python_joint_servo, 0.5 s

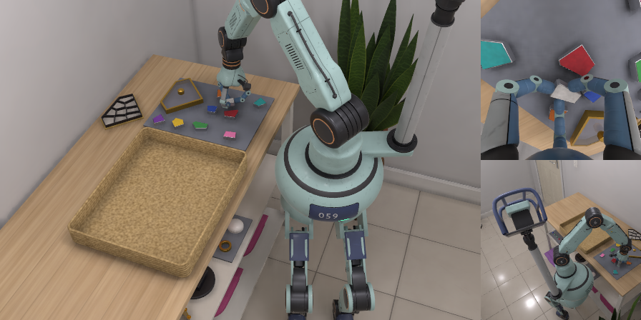R joints 142 41 112 20 38 -74, -386 -309 27, 7 -8 -99, 10 -99 8, 24, tips 0 -19 131, 19 9 132, -19 8 132. Torso joints 183. Base. Camera 1107 -228 1241, -71 -3 -71, 0 100 -4
arm.servo_j([2.471, 0.711, 1.947, 0.357, 0.671, -1.295])
arm.gripper.move(0.024)
arm.move_thumb(0.000, -0.019, 0.131)
arm.move_index(0.019, 0.009, 0.132)
arm.move_middle(-0.019, 0.008, 0.132)
torso.move(0.183)
base.move(0.000, 0.000, 0.000)

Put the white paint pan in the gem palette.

arm.servo_j([2.364, 0.571, 2.023, 0.419, 0.473, -0.746])
arm.gripper.move(0.010)
arm.move_thumb(0.000, -0.013, 0.128)
arm.move_index(0.004, 0.003, 0.123)
arm.move_middle(-0.003, 0.005, 0.123)
